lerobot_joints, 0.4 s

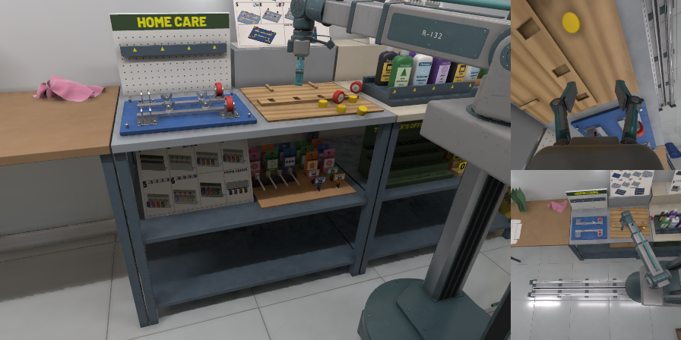R joints 67 94 81 81 0 -94 137, 299 -569 913, 1 0 -100, 39 92 0, 65. Torso joints 605. Base. Camera 744 518 1202, -23 -84 -49, -97 25 1
{"j1.pos": 66.5, "j2.pos": 94.2, "j3.pos": 80.8, "j4.pos": 80.8, "j5.pos": 0.4, "j6.pos": -94.0, "j7.pos": 136.6, "grip.pos": 68, "t1.pos": 605.0, "forward.pos": 0.0, "left.pos": 0.0, "turn_left.pos": 0.0}

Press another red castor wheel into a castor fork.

{"j1.pos": 79.0, "j2.pos": 93.9, "j3.pos": 69.8, "j4.pos": 69.9, "j5.pos": -0.2, "j6.pos": -93.9, "j7.pos": 136.6, "grip.pos": 68, "t1.pos": 605.0, "forward.pos": 0.0, "left.pos": 0.0, "turn_left.pos": 0.0}
